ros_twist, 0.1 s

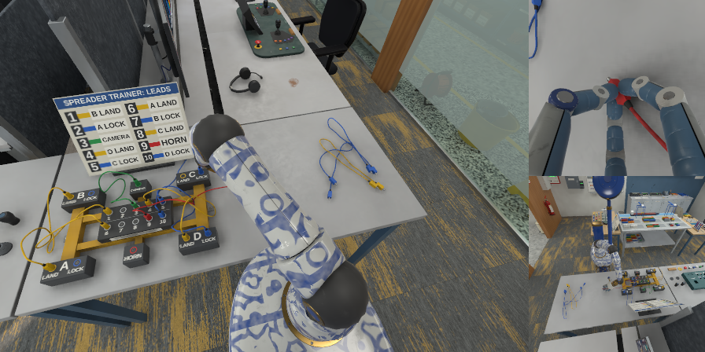R 508 26 823, -10 -70 -71, 10 70 -70, 5, tips 0 -7 144, 12 4 146, -12 4 146. Base. Camera 11 135 1586, 56 -13 -81, -23 -97 0

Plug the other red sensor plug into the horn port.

twist: {linear: {x: -0.003, y: 0.002, z: 0.089}, angular: {x: 0.00, y: 0.00, z: 0.00}}
gripper: {position: 0.000}
thumb: {thumb_x: 0.000, thumb_y: 0.000, thumb_z: 0.000}
index: {index_x: -0.012, index_y: 0.001, index_z: -0.004}
middle: {middle_x: 0.000, middle_y: 0.000, middle_z: 0.000}
cmd_vel: {linear: {x: 0.000, y: 0.000}, angular: {z: 0.00}}
